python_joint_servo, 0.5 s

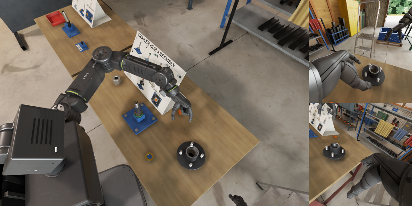R joints 118 68 -121 91 132 -55 -21, 524 -303 181, -20 28 -94, 82 58 0, 81, tips 13 -10 103, 18 89 104, 3 90 105, -11 90 102, -24 88 86. L joints 98 50 -93 101 116 -44 26, 522 68 221, -31 -53 -79, -87 50 1, 40, tips 12 -3 104, 12 -75 106, 5 -36 62, -8 -34 56, -18 -33 50. Torso joints 657. Base. Camera 300 -241 936, 17 51 -84, 93 -37 -3
right.servo_j([2.055, 1.192, -2.119, 1.585, 2.297, -0.957, -0.368])
right.gripper.move(0.081)
right.move_thumb(0.013, -0.010, 0.103)
right.move_index(0.018, 0.089, 0.104)
right.move_middle(0.003, 0.090, 0.105)
right.move_ring(-0.011, 0.090, 0.102)
right.move_little(-0.024, 0.088, 0.086)
left.servo_j([1.704, 0.871, -1.627, 1.763, 2.019, -0.770, 0.448])
left.gripper.move(0.040)
left.move_thumb(0.012, -0.003, 0.104)
left.move_index(0.012, -0.075, 0.106)
left.move_middle(0.005, -0.036, 0.062)
left.move_ring(-0.008, -0.034, 0.056)
left.move_little(-0.018, -0.033, 0.050)
torso.move(0.657)
base.move(0.000, 0.000, 0.000)

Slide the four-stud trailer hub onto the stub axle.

right.servo_j([2.059, 1.194, -2.120, 1.590, 2.293, -0.957, -0.363])
left.servo_j([1.705, 0.876, -1.627, 1.768, 2.019, -0.769, 0.449])
left.gripper.move(0.041)
left.move_ring(-0.008, -0.034, 0.055)
left.move_little(-0.018, -0.033, 0.049)
base.move(0.021, -0.010, -0.162)
